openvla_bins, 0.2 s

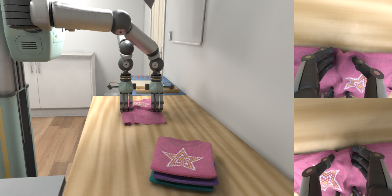R 46 52 1239, -2 97 25, 13 25 -96, 45, tips 0 -32 144, 23 30 146, 0 31 146, -23 31 146. L -113 51 1218, -2 97 25, -13 -26 96, 46, tips 0 32 145, 23 -31 146, 0 -31 147, -23 -31 147. Base. Camera 398, 3 -96 -27

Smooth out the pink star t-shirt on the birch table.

128 128 128 128 128 128 63 128 132 127 128 126 128 128 126 128 128 126 127 128 128 128 128 128 128 73 128 120 127 128 131 127 128 131 127 128 131 127 128 128 128
